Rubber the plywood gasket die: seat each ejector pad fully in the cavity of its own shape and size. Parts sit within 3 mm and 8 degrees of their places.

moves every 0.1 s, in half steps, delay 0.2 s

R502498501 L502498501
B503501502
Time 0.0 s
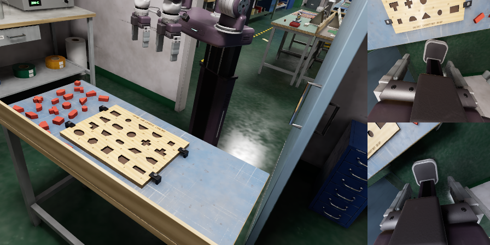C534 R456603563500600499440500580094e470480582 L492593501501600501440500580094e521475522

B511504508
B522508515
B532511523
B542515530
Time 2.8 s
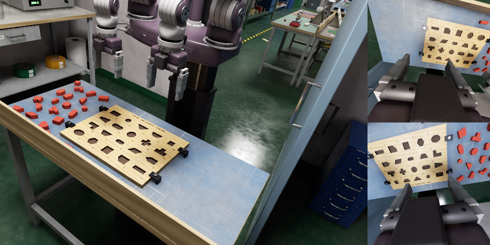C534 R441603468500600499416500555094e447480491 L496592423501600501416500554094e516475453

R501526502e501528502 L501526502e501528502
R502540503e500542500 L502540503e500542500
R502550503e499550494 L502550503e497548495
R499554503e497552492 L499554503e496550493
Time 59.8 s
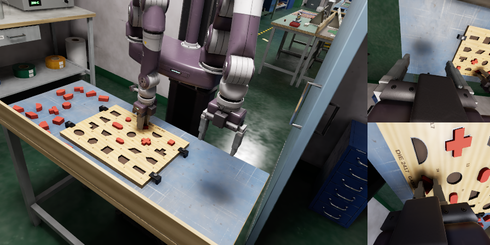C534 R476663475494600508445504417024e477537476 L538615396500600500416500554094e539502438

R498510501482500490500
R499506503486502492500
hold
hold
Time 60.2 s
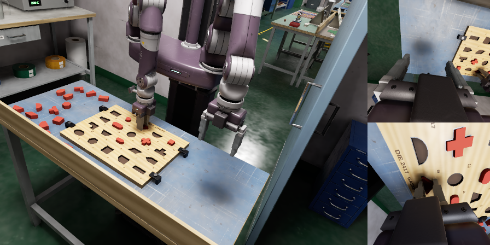C534 R475665475499600502445501416024e474539482 L538615396500600500416500554094e539502437

hold
R499502503499500498512
R499496503
R499480503
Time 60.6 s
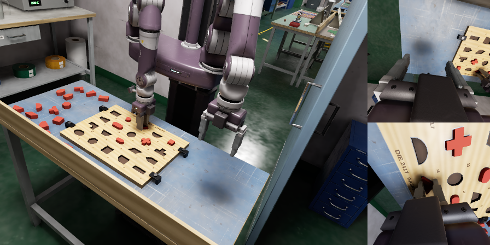C534 R475665475499600500445500417024e473539484 L538616396500600500416500554094e539502437

R498464501
R487466506
R471476511500502500506
R447486521
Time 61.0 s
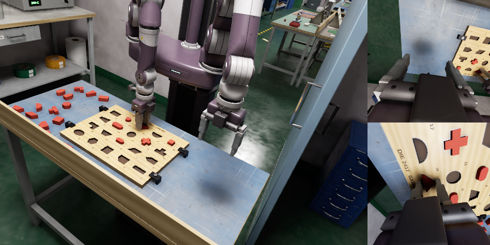C534 R475662475500600500445500417036e473535484 L538615396500600500416500554094e539502437

R427492526500504500503
R408496538500506500500
R396498548501506502503
R392498557501506502500
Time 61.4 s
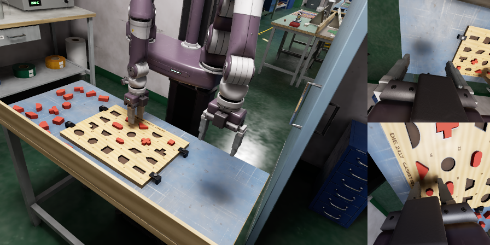C534 R465658478501600500443500418045e464532487 L538615396500600500416500554094e539502437

R395498563499506503503
R399500569499506503500
R403500574501506502503
R409498580501506502500
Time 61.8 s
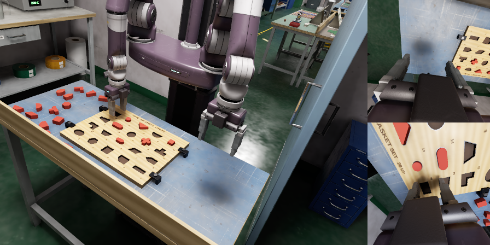C534 R443658489501600500440500420051e446531497 L538615396500600500416500554094e539502437

R412498585501506502503
R417498589501506502500
R421500593502506503503
R426500597502506503500
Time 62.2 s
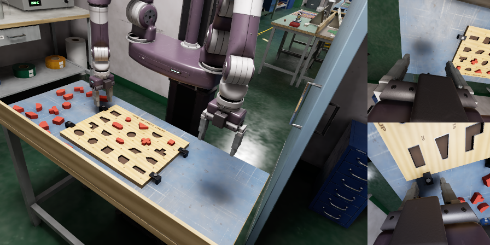C534 R424658505501600499436500423057e429531511 L538615396500600500416500554094e539502437

R432500599502506503500
R444504591501506502500
R456506577501506502500
R472510553
